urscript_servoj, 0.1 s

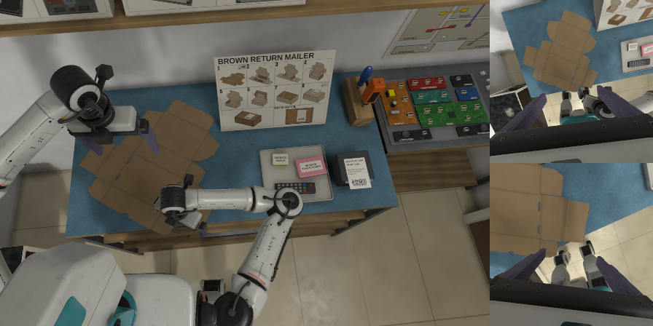R joints 75 31 -71 127 -91 104 -56, 308 -84 114, -5 5 -100, -50 -87 -2, 128. L joints 146 -2 -123 55 -28 102 -134, 441 10 420, 0 0 -100, 0 -100 0, 128. Torso joints 376. Base. Camera 122 -264 1141, 35 -2 -94, -3 -100 1
servoj([1.3132, 0.5436, -1.2311, 2.2208, -1.5820, 1.8097, -0.9754]) # right
rq_move(0) # right
servoj([2.5439, -0.0374, -2.1466, 0.9549, -0.4842, 1.7787, -2.3363]) # left
rq_move(0) # left
set_torso([0.376])
set_base([0.000, 0.000, 0.0000])

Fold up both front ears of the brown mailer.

servoj([1.3564, 0.4909, -1.2983, 2.2311, -1.5978, 1.8010, -0.9137]) # right
servoj([2.5436, -0.0377, -2.1465, 0.9526, -0.4840, 1.7799, -2.3368]) # left
set_base([0.000, 0.000, 0.0001])
